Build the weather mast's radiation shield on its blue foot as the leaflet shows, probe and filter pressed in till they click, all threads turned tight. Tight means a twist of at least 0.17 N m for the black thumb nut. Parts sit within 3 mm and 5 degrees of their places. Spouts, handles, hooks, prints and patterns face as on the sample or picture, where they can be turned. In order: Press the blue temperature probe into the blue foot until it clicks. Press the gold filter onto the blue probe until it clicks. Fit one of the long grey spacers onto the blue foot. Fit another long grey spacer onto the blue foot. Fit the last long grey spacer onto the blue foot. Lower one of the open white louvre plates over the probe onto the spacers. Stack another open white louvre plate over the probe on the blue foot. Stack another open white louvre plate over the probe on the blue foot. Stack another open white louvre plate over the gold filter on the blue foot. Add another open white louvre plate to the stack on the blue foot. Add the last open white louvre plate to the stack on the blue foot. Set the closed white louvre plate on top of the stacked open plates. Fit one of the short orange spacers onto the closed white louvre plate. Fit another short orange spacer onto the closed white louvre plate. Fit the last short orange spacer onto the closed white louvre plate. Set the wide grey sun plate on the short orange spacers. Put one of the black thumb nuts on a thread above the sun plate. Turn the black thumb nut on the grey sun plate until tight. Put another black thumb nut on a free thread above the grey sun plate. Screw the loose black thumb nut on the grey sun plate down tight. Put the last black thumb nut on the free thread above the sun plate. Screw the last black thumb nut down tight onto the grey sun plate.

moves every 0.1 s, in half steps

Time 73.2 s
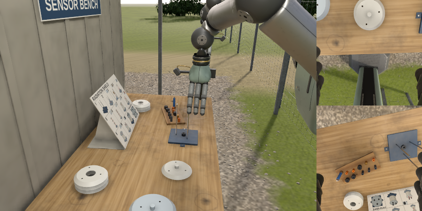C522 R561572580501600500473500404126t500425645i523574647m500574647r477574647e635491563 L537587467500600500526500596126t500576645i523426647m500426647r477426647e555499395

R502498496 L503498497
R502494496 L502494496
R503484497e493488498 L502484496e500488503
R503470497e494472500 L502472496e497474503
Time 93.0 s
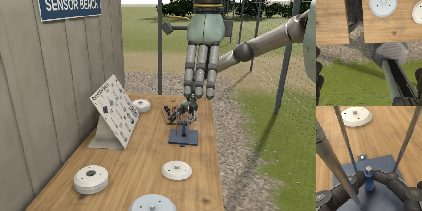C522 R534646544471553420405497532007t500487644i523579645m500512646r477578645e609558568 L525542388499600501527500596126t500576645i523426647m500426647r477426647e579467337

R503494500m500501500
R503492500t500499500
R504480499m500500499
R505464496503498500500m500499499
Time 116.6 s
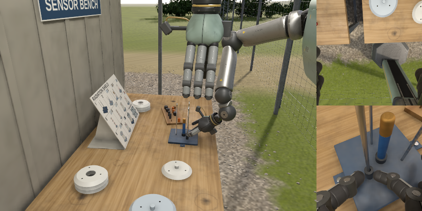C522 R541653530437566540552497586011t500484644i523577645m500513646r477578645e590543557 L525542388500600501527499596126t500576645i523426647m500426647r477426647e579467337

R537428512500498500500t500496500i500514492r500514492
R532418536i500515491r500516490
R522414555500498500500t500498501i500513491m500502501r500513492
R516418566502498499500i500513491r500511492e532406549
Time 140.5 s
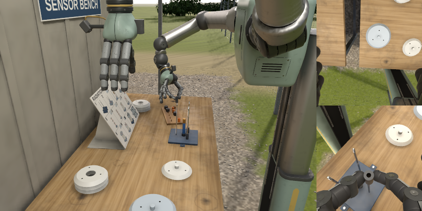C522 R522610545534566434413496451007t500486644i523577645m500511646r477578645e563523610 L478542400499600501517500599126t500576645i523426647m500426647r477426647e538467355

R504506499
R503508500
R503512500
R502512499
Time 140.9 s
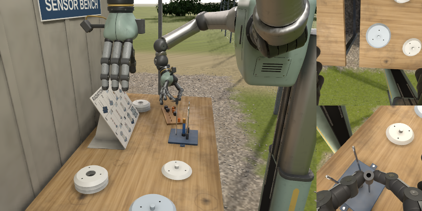C522 R523613545534567434413496451007t500486644i523577645m500511646r477578645e562523610 L479542400499600501517500599126t500576645i523426647m500426647r477426647e538467355

hold
hold
hold
hold
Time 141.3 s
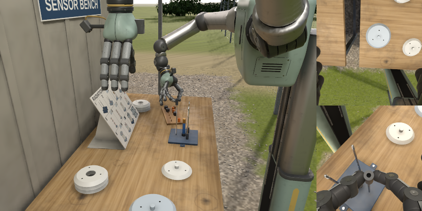C522 R523613545534567434413496451007t500486644i523577645m500511646r477578645e562524610 L478542400499600501517500599126t500576645i523426647m500426647r477426647e538467355

hold
hold
hold
R500498500
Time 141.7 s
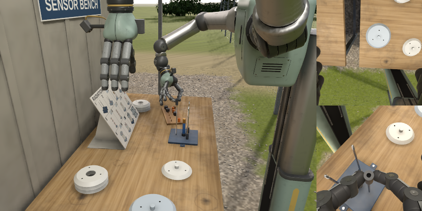C522 R523613545534567434413496451007t500486644i523577645m500511646r477578645e562524610 L478542400499600501517500599126t500576645i523426647m500426647r477426647e538467355

hold
hold
hold
R502510499
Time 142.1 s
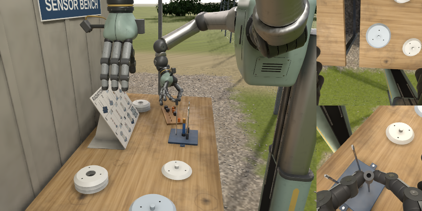C522 R522613545534567434413496451007t500486644i523577645m500511646r477578645e562524610 L479542400499600501517500599126t500576645i523426647m500426647r477426647e538467355

R502526499
R503548500
R503564500
R500576500
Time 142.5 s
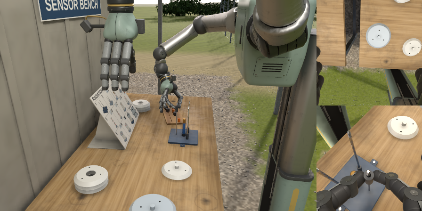C522 R523625545534566434413496451007t500486644i523577645m500511646r477578645e559528608 L479542400499600501517500599126t500576645i523426647m500426647r477426647e538467355

R500578500
R500578500e466534477
R500576500
R500576500
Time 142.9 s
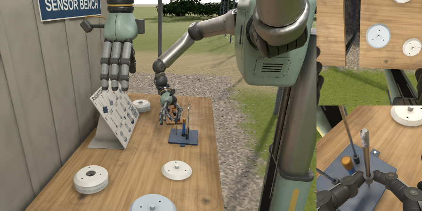C522 R523642545534566433413496451007t500486644i523577645m500511646r477578645e552536603 L479542400499600501517500599126t500576645i523426647m500426647r477426647e538467355

R500574500
R500562500
R500548500
R500532500
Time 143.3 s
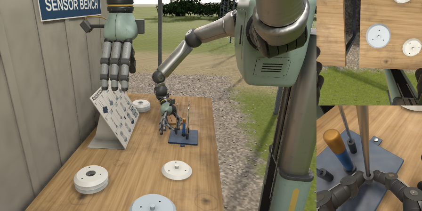C522 R523655545534566433413496451007t500486644i523577645m500511646r477578645e548545598 L478542400499600501517500599126t500576645i523426647m500426647r477426647e538467355

R500518500
R500508500
hold
hold
R500496500t500510496m500487495
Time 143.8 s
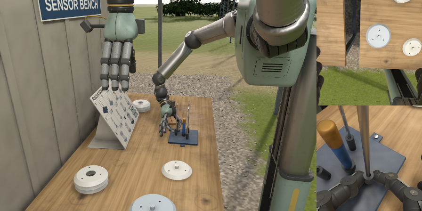C522 R523656544534566433413496451007t500486644i523577645m500511646r477578645e548546596 L479542400499600501517500599126t500576645i523426647m500426647r477426647e538467355

R500494500t500503499m500496499
Rt500499500m500501500
R500496503
R495494512
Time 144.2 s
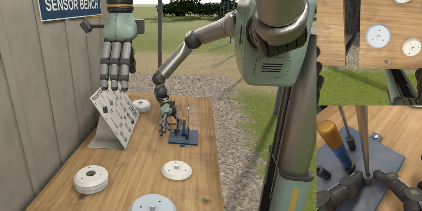C522 R522656545534567434413496451011t500484645i523577645m500512647r477578645e548546597 L478542400499600501517500599126t500576645i523426647m500426647r477426647e538467355

R488490526t500500499m500501500
R480486541t500497500i500506497m500504500r500506497
R476484548t500495500i500515492m500506500r500515492
R467478529i500515492m500506500r500515492
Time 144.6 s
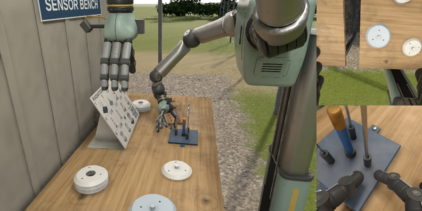C522 R518654553534567433413496451015t500482645i523582642m500515646r477583642e545544595 L478542400499600501517500599126t500576645i523426647m500426647r477426647e538467355

R459470496t500499500i500517490m500502500r500517489
R450466459t500497500i500510494m500504500r500512491
R441464432t500494500i500509493m500506500r500509493
R439466418t500490500m500510500r500505496
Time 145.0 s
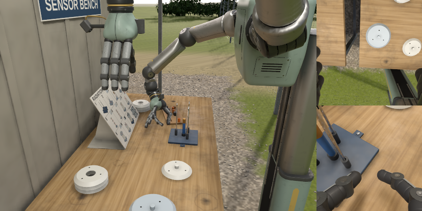C522 R506647546534567434413496451023t500479645i523599632m500520646r477600631e539542590 L479542400499600500517500599126t500576645i523426647m500426647r477426647e538467355

R438470414t500488500i500503497m500511500e453496453
R438474411500504500500t500487500m500512500r500501499e455498452
R439478412499508498500t500487500i500503498m500512500e465506451
R438482411499518498500t500487500m500512500
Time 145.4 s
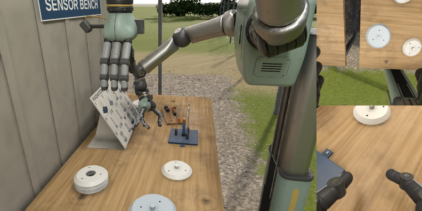C522 R492642527533566433412496454049t500466645i523599632m500533646r477602630e530542581 L478542400499600501517500599126t500576645i523426647m500426647r477426647e538466355

R439484412499528498500t500487500i500504496m500512500
R442486415497536500500t500487500m500512500
R440490414497542500500t500487500i500502498m500513500
R439492415497546500500t500487500m500513500
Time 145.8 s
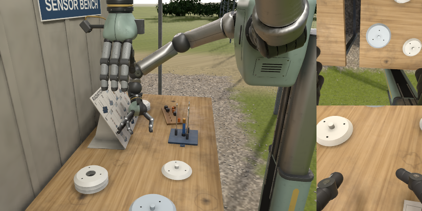C522 R478639508516565426403497477077t500452645i523602629m500547647r477602629e531549578 L478542400499600501517500599126t500576645i523426647m500426647r477426647e538467355

R439494412497550500500t500487500m500512500
R439496412497554500500t500487500m500512500e519546488
R439498412497556500500t500486500m500512500e515546481
R439500412496556501500t500487500m500512500e513552470
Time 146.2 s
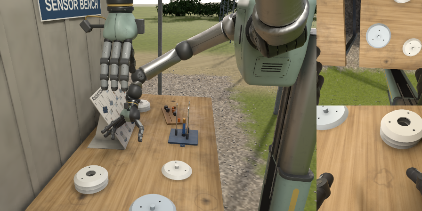C522 R464639488488564424401498515107t500437645i523603629m500562647r477602629e534559576 L478542400499600501517500599126t500576645i523426647m500426647r477426647e538466355

R439504412496556501500t500491501m500511500e509556455
R438506414496556501500t500491500m500508500e501552441
R438510414497554503500e496550426
R440514414497552503500e493546410
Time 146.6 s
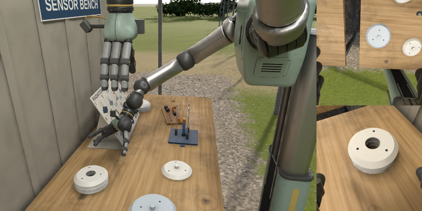C522 R449640470459562434415499553126t500426645i523603629m500574647r477602629e535570563 L478542400499600501517500599126t500576645i523426647m500426647r477426647e538467355

R442518415497548503500e490540397
R448518429498540501500e490528397
R461520444500532503500e493518407
R475516463500522503500
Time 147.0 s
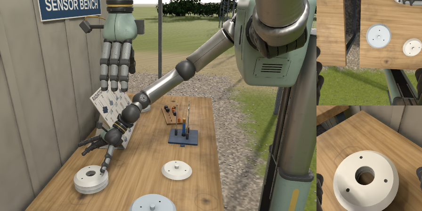C522 R436644453440561448434500576126t500424645i523603629m500574647r477602629e533576543 L478542400499600501517499599126t500576645i523426647m500426647r477426647e538467355

R488514481501514502500
R496506495501508502500
hold
hold
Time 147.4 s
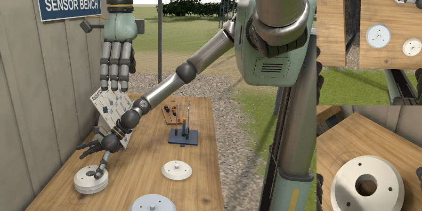C522 R434646451436561452440500580126t500424645i523603629m500574647r477602629e533577537 L478542400499600501517500599126t500576645i523426647m500426647r477426647e538466355

hold
hold
R503498500
R503502500
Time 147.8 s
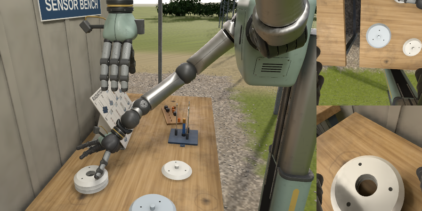C522 R434646451436561452440499580126t500424645i523603629m500574647r477602629e533577537 L478542400499600501517499599126t500576645i523426647m500426647r477426647e538466355

R504510499
R507522496
R508530493500498500500
R506534495
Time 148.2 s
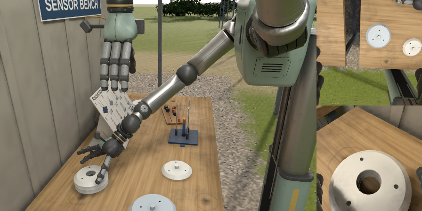C522 R435652449437561452439500579126t500424645i523603629m500574647r477602629e533578533 L478542400499600501517499599126t500576645i523426647m500426647r477426647e538466355

R504532499
R503526500
R501516502
R503508503
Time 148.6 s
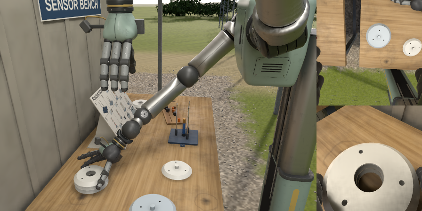C522 R435657449437561452439500579126t500424645i523603629m500574647r477602629e534579528 L478542400499600501517499599126t500576645i523426647m500426647r477426647e538466355

hold
hold
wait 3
R503496503
R504496505
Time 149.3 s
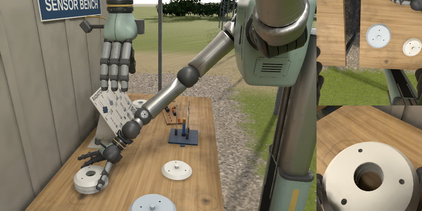C522 R435657449437561452439499579126t500424645i523603629m500574647r477602629e534579528 L478542400499600501517499599126t500576645i523426647m500426647r477426647e538466355

hold
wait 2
Rt500504500m500496500
R501498502498500501500t500505500m500495500
hold
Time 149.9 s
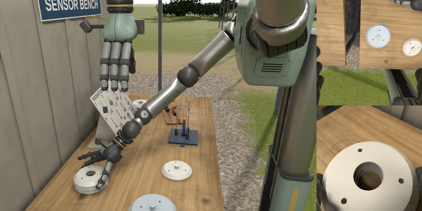C522 R435657450437560452439500579126t500427646i523603629m500571647r477602629e534579529 L478542400499600501517499599126t500576645i523426647m500426647r477426647e538466355

Rt500501500m500496500
Rt500504501i500499501m500493502
Rt500513504i500495504m500478505r500496504
R504494502t500524506i500494505m500464505r500494505
R504490502t500526506i500494505m500461504r500494505
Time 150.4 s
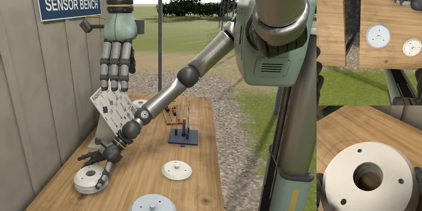C522 R435657450436560451439500579120t500429646i523599632m500567648r477600632e534579529 L478542400499600501517499599126t500576645i523426647m500426647r477426647e538466355

R504482502t500527504i500494505m500461502r500494505
R507470505500498500500i500494505r500494505e491492524
R523452520500494500500t500526504i500493505r500493505e496492565
R541438541500490500500i500493504
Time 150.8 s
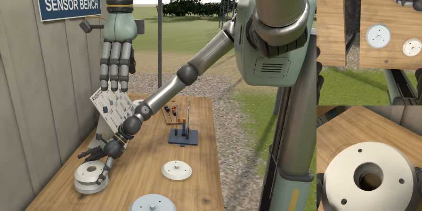C522 R437651451437560450438500578119t500430646i523593637m500567647r477593638e534579537 L478542400499600501517499599126t500576645i523426647m500426647r477426647e538466355

R559438558500484500500i500493504
R571440566500480500500i500493504r500495503
R576446569498480501500i500493504r500495503e530478612
R578452567498478501500i500493504r500495503
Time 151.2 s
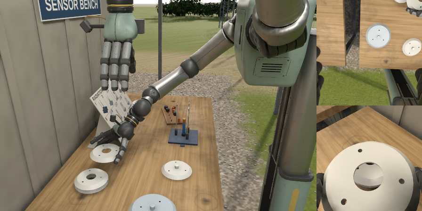C522 R451639464444560443428499570119t500430646i523584642m500567647r477587641e540576563 L479542400499600501517499599126t500576645i523426647m500426647r477426647e538467355

R578456570500476500500
R578458570500476500500i500496502r500497501
R579460572499474498500
R580464573499474498500r500498501e542452581
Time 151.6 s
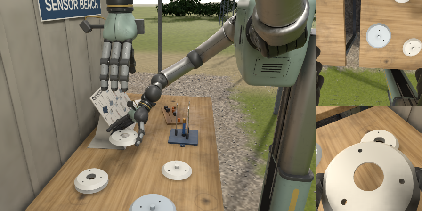C522 R468630479455560434417499556119t500430646i523579645m500567647r477582643e550569583 L478542400499600501517499599126t500576645i523426647m500426647r477426647e538467355

R580466576500474500500r500496502e543446576
R582468575500472500500
R582468575500472500500
R580470573499472498500
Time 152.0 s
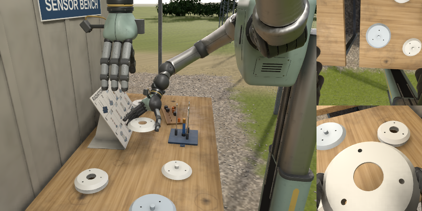C522 R486623495468560427408499540119t500430646i523579645m500567647r477579645e561558599 L478542400499600501517499599126t500576645i523426647m500426647r477426647e538467355

R580472573499472498500
R582474575500472500500
R582476575500472500500
R582478575500474500500
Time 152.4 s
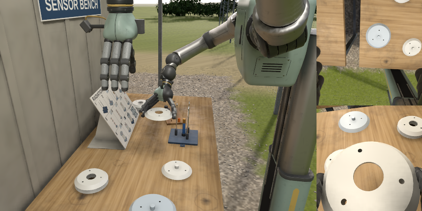C522 R503618511483560422402499521119t500430646i523579645m500567647r477579645e574547609 L479542400499600501517499599126t500576645i523426647m500426647r477426647e538467355

R584478575500474500500
R582480572499474498500
R582482575499476498500
R578486570500478500500
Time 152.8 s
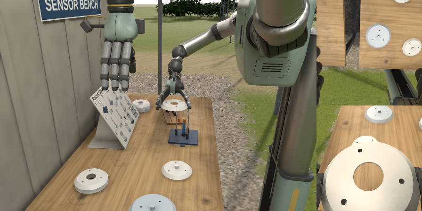C522 R521614527497560420400500503119t500430646i523578645m500567647r477579645e586536614 L479542400499600501517500599126t500576645i523426647m500426647r477426647e538467355

R570490561500480500500
R555494547500482500500
R536500532499486498500
R520504517499490498500
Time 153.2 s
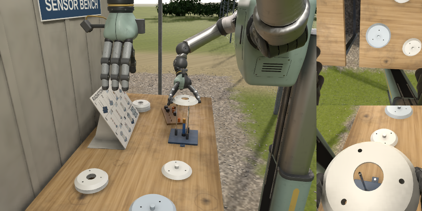C522 R533612538507560420400499490119t500430646i523578645m500567647r477579645e592530616 L479542400499600501517500599126t500576645i523426647m500426647r477426647e538467355

R508504506
hold
hold
hold
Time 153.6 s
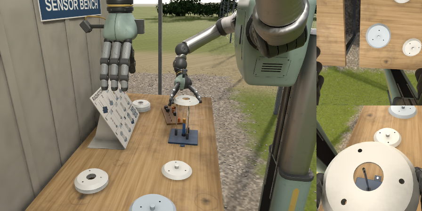C522 R534613539509560420401500488119t500430646i523578645m500567647r477579645e592531616 L478542400499600500517500599126t500576645i523426647m500426647r477426647e538467355

hold
hold
R502500496
hold
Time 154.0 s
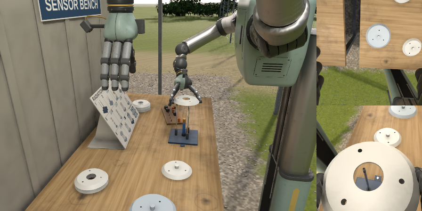C522 R534613538509560420401500488119t500430646i523578645m500567647r477579645e592531616 L479542400499600501517500599126t500576645i523426647m500426647r477426647e538467355

hold
R502500499
hold
hold
R501500510
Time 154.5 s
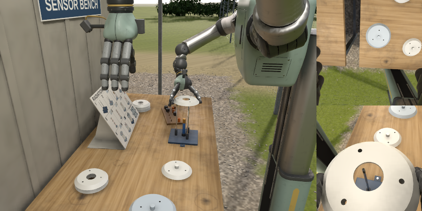C522 R534614538509560420401500488119t500430646i523578645m500567647r477579645e592531616 L479542400499600501517500599126t500576645i523426647m500426647r477426647e538467355

R499504520503500500500
R497510518
R499512511
R501510504
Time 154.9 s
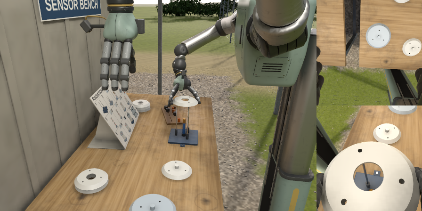C522 R533616542509561421401500488119t500430646i523578645m500567647r477579645e591532616 L478542400499600501517500599126t500576645i523426647m500426647r477426647e538467355

R503508500
R502508499
R502508499
R502510499
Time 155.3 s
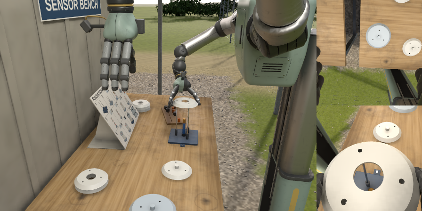C522 R533618542509561421401500488119t500430646i523578645m500567647r477579645e591532615 L479542400499600501517500599126t500576645i523426647m500426647r477426647e538467355

R502510499
R502506499
hold
hold
hold
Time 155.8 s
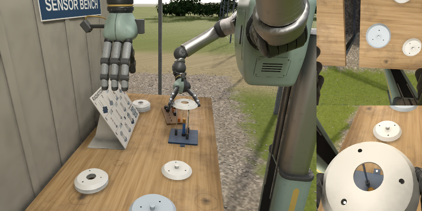C522 R533619542509561421401500488119t500430646i523578645m500567647r477579645e590533615 L478542400499600501517500599126t500576645i523426647m500426647r477426647e538467355

R504510499e492500499
R503526500
R502548499
R502566499
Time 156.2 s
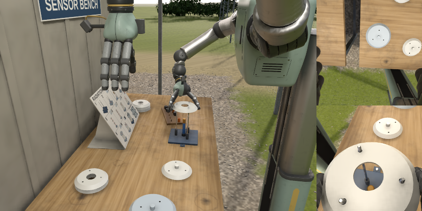C522 R533625542509561421401500488119t500430646i523578645m500567647r477579645e588535615 L479542400499600501517500599126t500576645i523426647m500426647r477426647e538467355

R502574499
R502578499
R502578499
R502574499
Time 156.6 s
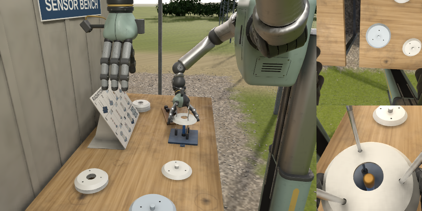C522 R533642542510560421401500488119t500430646i523578645m500567647r477579645e582544611 L478542401499600500517500599126t500576645i523426647m500426647r477426647e538467355

R502562499
R503548500
R502534499
R502520499
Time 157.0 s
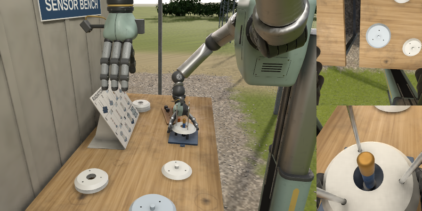C522 R533654542509560421401500488119t500430646i523578645m500567647r477579645e578551608 L478542400499600501517500599126t500576645i523426647m500426647r477426647e538467355

hold
hold
R503500500
hold
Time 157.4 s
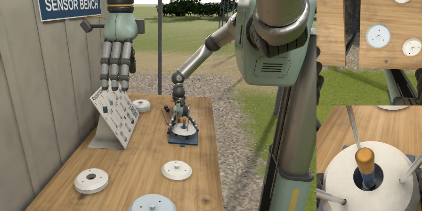C522 R533655542509561421401500488119t500430646i523578645m500567647r477579645e578552608 L479542400499600501517500599126t500576645i523426647m500426647r477426647e538467355

hold
hold
R502498499t500513503m500480503
R502496499t500499500m500500501
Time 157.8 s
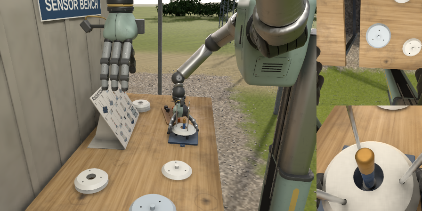C522 R533654542509561421401500488120t500430646i523578645m500567647r477579645e578552608 L478542400499600501517500599126t500576645i523426647m500426647r477426647e538467355

Rm500500501
R500496503m500500501
R499496514t500500501m500499501
R498492531500502500500t500500501m500500501
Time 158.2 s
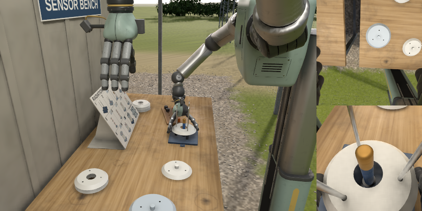C522 R533654544509561421401500488124t500427645i523578645m500570647r477579645e578551608 L479542400499600501517500599126t500576645i523426647m500426647r477426647e538467355

R495488552t500498500m500502500e494482505
R486482566500504500500t500498500m500502500
R464474559500514500500i500506497m500502500r500506497
R439468543503526500500t500499500i500514492m500502500r500514492
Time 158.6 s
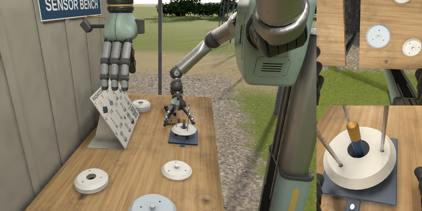C522 R527650557503561421400500497126t500425645i523581644m500572648r477581644e578547610 L478542401499600500517500599126t500576645i523426647m500426647r477426647e538466355

R418462522503538500500i500514492m500502499r500514492
R408458501503546500500i500513491r500513491
R405460480506552500500i500512491r500512491
R406462460506556500500t500499500i500510492
